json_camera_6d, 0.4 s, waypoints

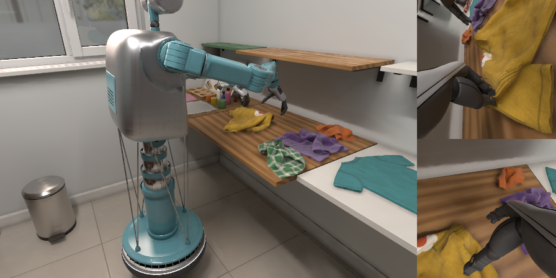R 341 -171 1396, -24 61 75, 87 48 -12, 96, tips 15 -12 123, 21 105 124, 4 106 125. L 225 -217 1666, 23 77 60, -74 -26 62, 0, tips 15 -40 125, 22 -52 126, 7 -51 126. Base. Camera 1328, -2 -91 -41
{"right": {"position": [0.341, -0.171, 1.396], "rotation": [0.433, -0.625, 0.649, 0.868, 0.482, -0.116], "gripper": 0.096, "thumb": [0.015, -0.012, 0.123], "index": [0.021, 0.105, 0.124], "middle": [0.004, 0.106, 0.125]}, "left": {"position": [0.225, -0.217, 1.666], "rotation": [-0.634, 0.582, -0.509, -0.738, -0.261, 0.622], "gripper": 0.000, "thumb": [0.015, -0.040, 0.125], "index": [0.022, -0.052, 0.126], "middle": [0.007, -0.051, 0.126]}, "base": [0.000, 0.000, 0.000]}

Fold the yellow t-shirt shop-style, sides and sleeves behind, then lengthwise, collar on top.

{"right": {"position": [0.339, -0.176, 1.379], "rotation": [0.346, -0.606, 0.716, 0.910, 0.404, -0.097], "gripper": 0.096, "thumb": [0.015, -0.011, 0.123], "index": [0.021, 0.106, 0.124], "middle": [0.004, 0.106, 0.125]}, "left": {"position": [0.225, -0.217, 1.666], "rotation": [-0.627, 0.584, -0.516, -0.746, -0.259, 0.614], "gripper": 0.001, "thumb": [0.020, -0.081, 0.103], "index": [0.018, -0.026, 0.112], "middle": [0.005, -0.037, 0.117]}, "base": [-0.001, 0.000, 0.000]}
